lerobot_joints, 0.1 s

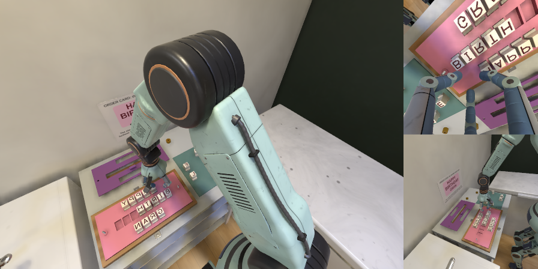R joints -16 27 115 -3 33 -6, 407 122 904, -2 0 -100, 91 41 -2, 38, tips 0 -27 147, 24 13 146, -24 13 146. Torso joints 292. Base. Camera 37 165 1544, 56 -39 -73, -57 -82 0
{"j1.pos": -16.0, "j2.pos": 26.9, "j3.pos": 115.3, "j4.pos": -3.0, "j5.pos": 32.6, "j6.pos": -5.7, "grip.pos": 27, "thumb_x.pos": 0.0, "thumb_y.pos": -26.9, "thumb_z.pos": 146.7, "index_x.pos": 23.6, "index_y.pos": 13.5, "index_z.pos": 146.5, "middle_x.pos": -23.6, "middle_y.pos": 13.2, "middle_z.pos": 146.3, "t1.pos": 292.3, "forward.pos": 0.0, "left.pos": 0.0, "turn_left.pos": 0.0}

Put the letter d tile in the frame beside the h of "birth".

{"j1.pos": -8.4, "j2.pos": 27.3, "j3.pos": 114.0, "j4.pos": -2.2, "j5.pos": 32.9, "j6.pos": -10.9, "grip.pos": 27, "thumb_x.pos": 0.0, "thumb_y.pos": -27.0, "thumb_z.pos": 146.7, "index_x.pos": 23.6, "index_y.pos": 13.1, "index_z.pos": 146.4, "middle_x.pos": -23.8, "middle_y.pos": 13.2, "middle_z.pos": 146.3, "t1.pos": 292.3, "forward.pos": 0.0, "left.pos": 0.0, "turn_left.pos": 0.0}
